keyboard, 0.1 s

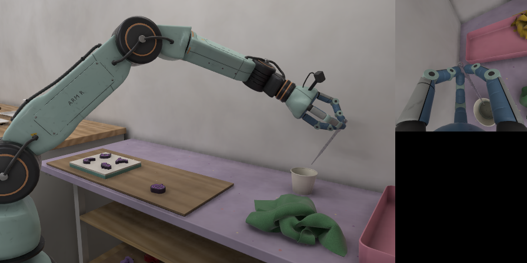R 377 150 789, 83 49 -28, -56 76 -34, 5, tips 0 -9 144, 13 7 146, -7 1 144. Camera 357, 0 22 98, 100 -1 0

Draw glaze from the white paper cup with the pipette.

> a2 f8 w2 x5
